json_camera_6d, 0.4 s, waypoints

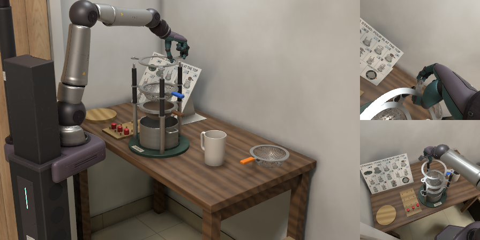R -12 -267 2212, 13 89 44, 78 -36 51, 43, tips 15 17 124, 24 75 125, 6 75 125, -10 43 56, -22 42 51. Base. Camera 937, 1 -93 -36
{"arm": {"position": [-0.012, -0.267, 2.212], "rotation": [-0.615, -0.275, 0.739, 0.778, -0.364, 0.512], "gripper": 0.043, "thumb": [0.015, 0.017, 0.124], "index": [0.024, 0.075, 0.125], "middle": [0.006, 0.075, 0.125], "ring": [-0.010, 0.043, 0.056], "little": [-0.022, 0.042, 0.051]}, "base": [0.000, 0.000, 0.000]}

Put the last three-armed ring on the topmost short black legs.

{"arm": {"position": [-0.011, -0.261, 2.205], "rotation": [-0.614, -0.273, 0.740, 0.780, -0.355, 0.516], "gripper": 0.028, "thumb": [0.017, 0.042, 0.118], "index": [0.022, 0.061, 0.122], "middle": [0.005, 0.062, 0.121], "ring": [-0.011, 0.042, 0.056], "little": [-0.022, 0.042, 0.051]}, "base": [0.000, 0.000, 0.000]}
